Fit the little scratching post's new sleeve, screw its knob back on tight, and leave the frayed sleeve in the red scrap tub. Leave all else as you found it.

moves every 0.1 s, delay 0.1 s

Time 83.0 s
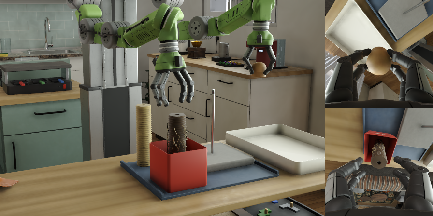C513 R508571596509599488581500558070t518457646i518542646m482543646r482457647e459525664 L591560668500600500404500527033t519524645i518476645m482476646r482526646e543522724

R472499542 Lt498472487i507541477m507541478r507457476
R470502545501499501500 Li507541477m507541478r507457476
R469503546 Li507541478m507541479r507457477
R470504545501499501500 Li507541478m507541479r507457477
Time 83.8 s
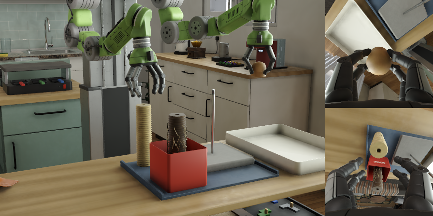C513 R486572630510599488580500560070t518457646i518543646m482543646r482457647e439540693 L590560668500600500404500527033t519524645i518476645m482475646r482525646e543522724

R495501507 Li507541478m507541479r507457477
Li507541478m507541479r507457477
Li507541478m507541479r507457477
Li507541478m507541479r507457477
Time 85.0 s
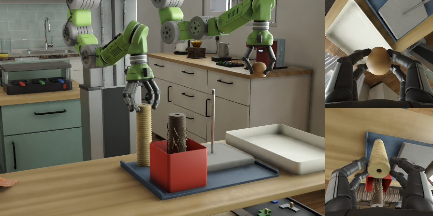C513 R484588634509599489580500560054t518464646i518534646m482534646r482466646e434548700 L591560668500600500404500527033t519524645i518476645m482475646r482525646e543522724

R499523501r500497500 Li507541478m507541479r507457477
R499514501 Li507541478m507541479r507457477
R499507501m500501500 Li507541478m507541479r507457477
Li507541478m507541479r507457477
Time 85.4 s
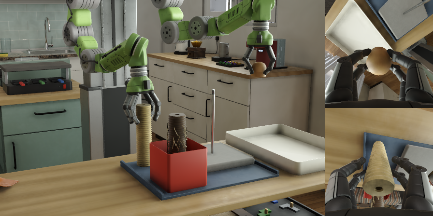C513 R484597634509599489580500560059t518463646i518538646m482537646r482462646e433553701 L591560668500600500404500527033t519524645i518476645m482475646r482525646e543522724

Li507541478m507541479r507457477
Li507541478m507541479r507457477
Li507541478m507541479r507457477
R500499500t500505500i500495500m500495500r500505500 Li507541478m507541479r507457477
R500500499 Li507541478m508541479r507457477
R500500499t500505500m500495500r500505500 Li507541478m508541479r507457477
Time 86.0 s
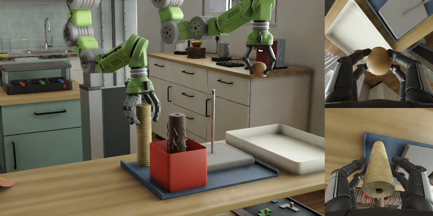C513 R484597633509599489580500560055t518465646i518536646m482536646r482464647e433553701 L591560668500600500404500527033t519524645i518476645m482475646r482525646e543522724

Rt500505500i500495500m500495500r500505500 Li507541478m508541479r507457477
Ri500495500m500495500r500505500 Li507541478m508541479r507457477
Rt500504500m500495500r500505500 Li507541478m508541479r507457477
Rt500504500i500495500m500495500r500505500 Li507541478m508541479r507457477
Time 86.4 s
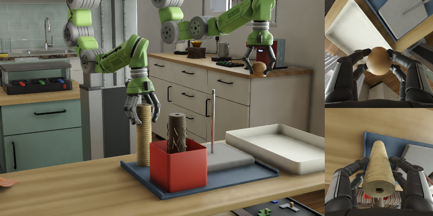C513 R484598633509599489580500560044t518471646i518530646m482530646r482470647e433553701 L591560668500600500404500527033t519524645i518476645m482475646r482525646e543522724

Rt500504500i500495500m500495500r500505500 Li508541478m508541479r507457477
Rt500499500m500501500r500501500 Li508541478m508541479r507457477
Rt500504499i500495499m500494499r500506499 Li508541478m508541479r508457477
Rt500509498i500489497m500488497r500512497 Li508541478m508541479r508457477
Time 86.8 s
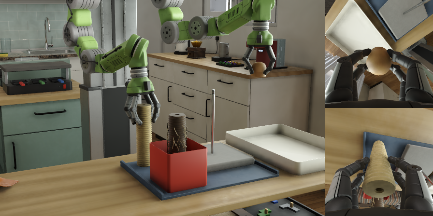C513 R484597633509599489580500560041t518471647i518528647m482529647r482472647e433553701 L591560668500600500404500527033t519524645i518476645m482475646r482525646e543522724

Rt500513497i500484495m500482495r500518495 Li508541477m508541478r508457476
Ri500484495 Li508541477m508541478r508457476
Rr500516495 Li508541478m508541479r508457477
R499498501 Li508541478m508541479r508457477
R499495501 Li508541478m508541479r508457477
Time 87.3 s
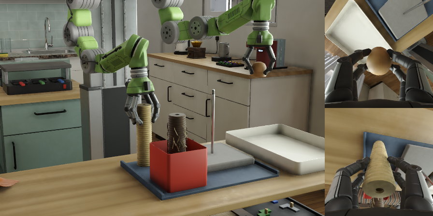C513 R484598633509599489580500560037t518474646i518527646m482527646r482474647e433553701 L591560668500600500404500527033t519524645i518476645m482475646r482525646e543522724

R500487500 Li508541477m508541478r508457476
R501476500500499500500e504488494 Li508541477m508541478r508457476
R506466500 Li508541478m508541479r508457477
R513458499500498500500 Li508541478m508541479r508457477
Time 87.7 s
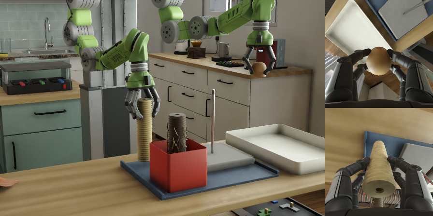C513 R484591633509599489579500561037t518474646i518527646m482527646r482474647e434551700 L591559668500600500404500527033t519524645i518476645m482475645r482525646e543522724

R521456497500496500500 Li508541478m508541479r508457477
R529456496500495500500 Li508541477m508541478r508457476
R534458495500495500500 Li508541477m508541478r508457476
R534459495500494500500 Li508541478m508541479r508457477
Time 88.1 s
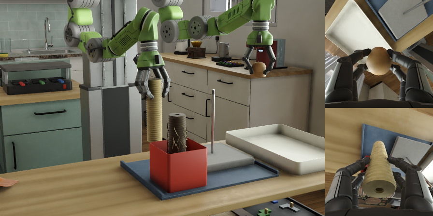C513 R495573631509599489576500565037t518474646i518527646m482527646r482474647e441541693 L590560668500600500404500527033t519524645i518476645m482475645r482525646e543522724

R534460496500494499500 Li508541478m508541479r508457477
R535459498500493499500 Li508541477m508541478r508457476
R535459500500493499500 Li508541477m508541478r508457476
R535459501499492499500 Li508541477m508541478r508457476
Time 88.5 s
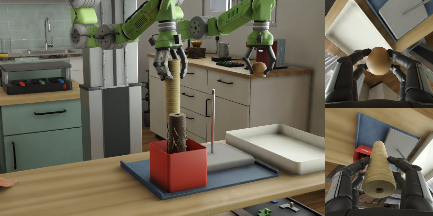C513 R511556629510599491569500572037t518474646i518527646m482527646r482474647e453528686 L591560668500600500404500527033t519524645i518476645m482475645r482525646e543522724

R535460503499491499500 Li508541478m508541479r508457477
R535460503500491500500 Li508541478m508541479r508457477
R534461503500491499500 Li508541477m508541478r508457476
R532464503500492499500 Li508541477m508541478r508457476
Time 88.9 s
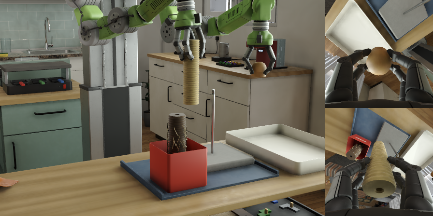C513 R527539630511599492559500581037t518474646i518527646m482527646r482474647e465513680 L591560668500600500404500527033t519524645i518476645m482475646r482525646e543522724

R526470503499494499500 Li508541477m508541478r508457476
R517479503499495499500 Li508541478m508541479r508457477
R507488502 Li508541478m508541479r508457477
R501494501 Li508541477m508541478r508457476
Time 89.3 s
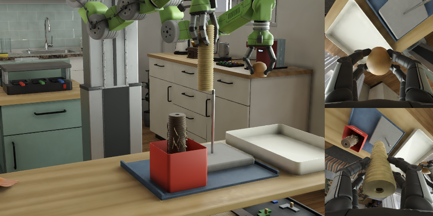C513 R537529631512599493552500586037t518474646i518527646m482527646r482474647e473501678 L591560668500600500404500527033t519524645i518476645m482475646r482525646e543522724

Li508541477m508541478r508457476
Li508541477m508541478r508457476
Li508541478m508541479r508457477
R500498505 Li508541478m508541479r508457477
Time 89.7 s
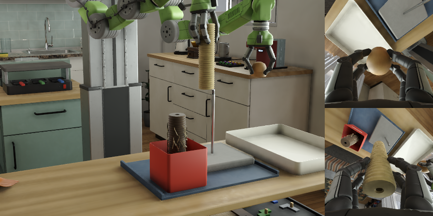C513 R538528631512599493552500586037t518474646i518527646m482527646r482474647e474500678 L591560668500600500404500527033t519524645i518476645m482475645r482525646e543522724

R505498512 Li508541477m508541478r508457476
R509498517 Li508541477m508541478r508457476
R510499520 Li508541477m509541478r508457476
R509498520 Li508541477m509541478r508457476
